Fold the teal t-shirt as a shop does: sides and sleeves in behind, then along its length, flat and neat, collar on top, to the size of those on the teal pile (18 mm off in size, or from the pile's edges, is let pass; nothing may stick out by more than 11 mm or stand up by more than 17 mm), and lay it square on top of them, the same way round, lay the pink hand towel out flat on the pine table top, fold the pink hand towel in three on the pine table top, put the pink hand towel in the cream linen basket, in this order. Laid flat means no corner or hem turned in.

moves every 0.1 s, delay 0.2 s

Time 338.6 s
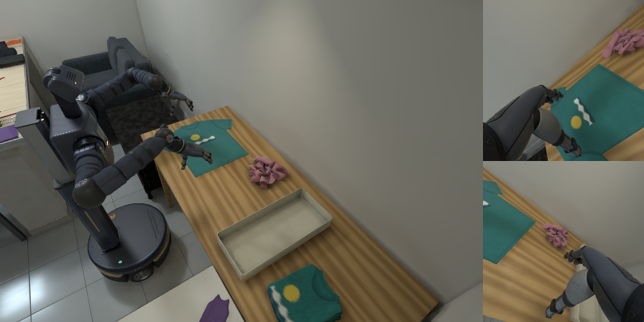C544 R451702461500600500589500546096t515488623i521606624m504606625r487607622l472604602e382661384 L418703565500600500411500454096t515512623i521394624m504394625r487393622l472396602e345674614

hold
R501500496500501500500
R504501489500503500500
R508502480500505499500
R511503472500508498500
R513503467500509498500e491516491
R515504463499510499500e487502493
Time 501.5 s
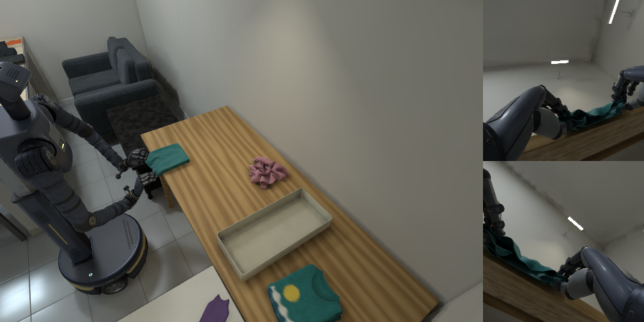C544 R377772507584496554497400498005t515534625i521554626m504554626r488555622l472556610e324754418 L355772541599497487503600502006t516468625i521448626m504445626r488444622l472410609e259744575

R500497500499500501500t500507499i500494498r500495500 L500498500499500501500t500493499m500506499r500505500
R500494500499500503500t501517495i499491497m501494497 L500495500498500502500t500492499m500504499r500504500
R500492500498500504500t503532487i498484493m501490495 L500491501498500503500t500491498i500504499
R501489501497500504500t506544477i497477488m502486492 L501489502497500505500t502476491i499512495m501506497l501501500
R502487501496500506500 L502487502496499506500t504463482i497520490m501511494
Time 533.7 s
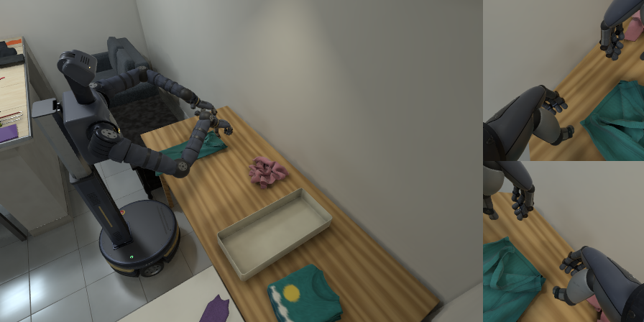C544 R473741563506600506567491574036t515521624i521572625m504572625r488572622l472574609e429718468 L450742604508600503405509470036t515479624i521428626m504428625r488428621l472425609e351679630

hold
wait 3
R499499500501500500500t500505500i500493500m500495500r500494500l500495500 L500500499501503500500
R498500499i500490500 L501501497501506500500
R497501497501499499500t500505500i500496500m500495500r500494500l500495500 L502502495501509500500
R496502496501498499500t500504500i500496500m500495500r500495500l500495500 L502504494502511500500
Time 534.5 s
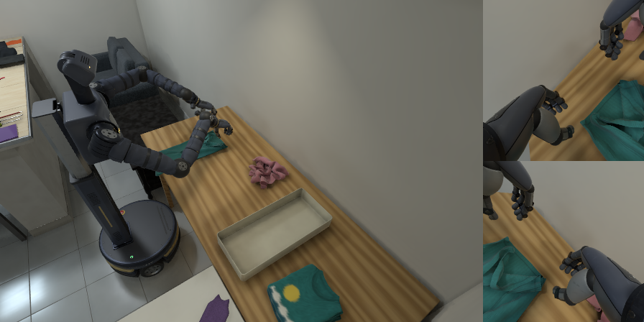C544 R473741563506600507567491574034t515522624i521570625m504571625r488571622l472573609e429718468 L450742604508600503405509471036t515479624i521428626m504428625r488428621l472425609e351679631

R495503495501498499500t499504500m500495500l500495500 L502505494503513500500e500497500
R494504495501498499500t499504500 L502505493503514500500e502497499
R493505495501498499500t500507498i500497499m500498499 L502505493503515499500e500498500
R492506496501499499500t500502500i500499500m500499500 L501507494503515499500
R492507496502499499500t501506498i500497499m500498499 L502507495503515500500
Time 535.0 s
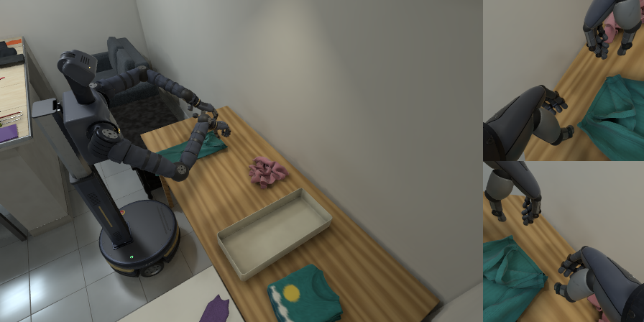C544 R471743561507599509565489575018t515530624i521563625m504563625r488563622l472565609e428720464 L451744601509599505401510493036t515479624i521428626m504428625r488428621l472425609e351679630

R493507495502498499500t501510497i500495499m500497499 L502508494503515500500
R492509495501498499500t500498501i500501501m500500501 L502509494503515499500
R492509495501498499500i500503501m500502501 L501510494502515500500
R491510495501498499500m500502501 L501509496502515500500
R491510495501499499500 L501509496503515499500
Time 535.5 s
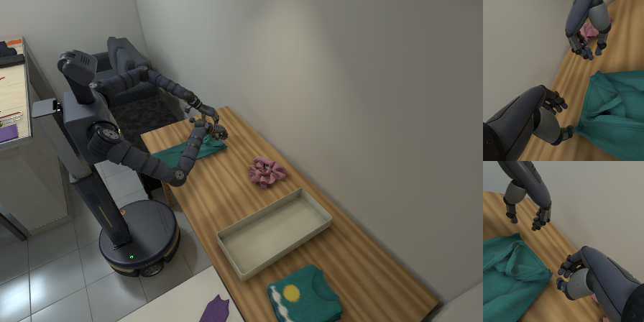C544 R466747558509599512562485577006t516539622i521558624m504560624r488563622l472564609e426724459 L452748598512599508403510523036t515479624i521428626m504428625r488428621l472425609e352679629

R490511496501499499500 L501510496504515499500
R490512495 L501511495504514499500
R488515495 L501512496504514498500
R487518495 L501514496505514498500
R489520497 L501514497505513498500
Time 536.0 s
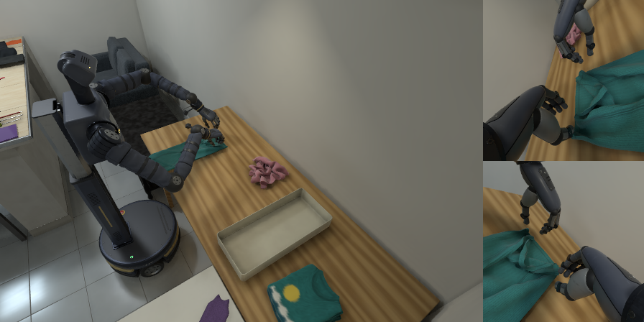C544 R461753555511598514560483578016t515532625i521562625m504562625r488563622l472564609e422728454 L453754595516598510414508550036t515479624i521428626m504428625r488428621l472425609e354682628

R492520498 L500515498504511498500e503510496
R496519499 L500515499503507498500e501509497
R499517500 L500514500e501509497
R500514500 L499512500
R500510500 L499508500
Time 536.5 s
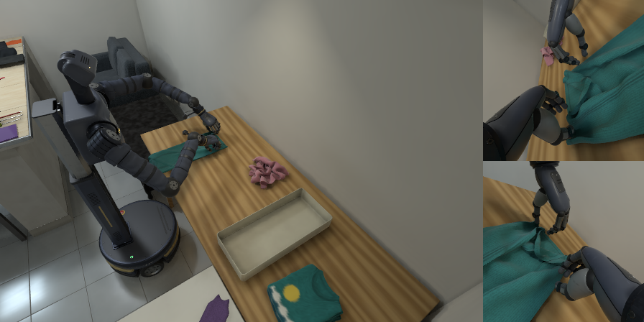C544 R456763554511598514560483578016t515532625i521562625m504562625r488563622l472564609e418733451 L454762594522597514427507568036t515479624i521428626m504428625r488428621l472425609e355689626

R500505500 L500504500
hold
hold
hold
R500501501499500501500
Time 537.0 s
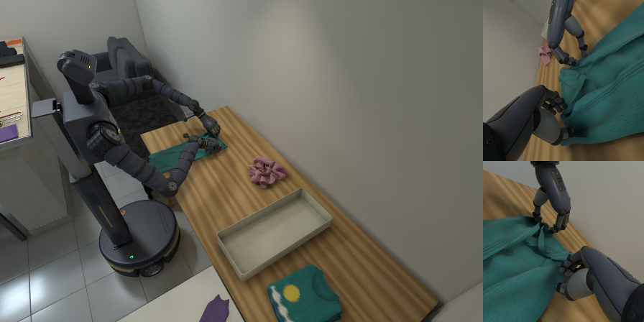C544 R456767554511598514560483578015t515532625i521562625m504562625r488563622l472564609e416734451 L453766594522596514427507568036t515479624i521428626m504428625r488428621l472425609e356691625

R499501502496500504500
R499502503494500505500
R500503503494500505500 L500501501
R500502502495500503500t501499500
hold
hold
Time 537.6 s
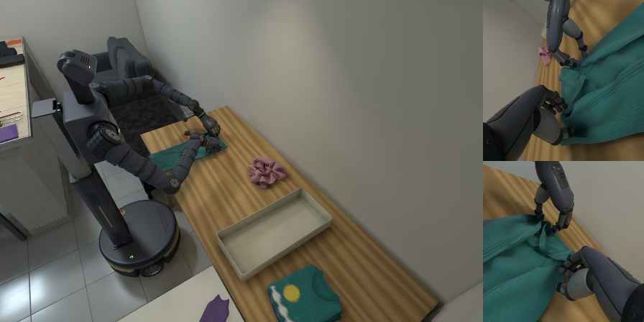C544 R456768555504600506561492579015t514532624i521562625m504562625r488563622l472564609e419732455 L453766594522596514427507568036t515479624i521428626m504428625r488428621l472425609e356692625

Rt501499500
R499502500
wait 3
Lt500496500i500506499m500504500r500504500l500505500
Ri501500501
Lt500496500i500506500m500505500r500504500l500505500
Rt502499501 Lt500497500i500504500m500504500r500504500l500505500
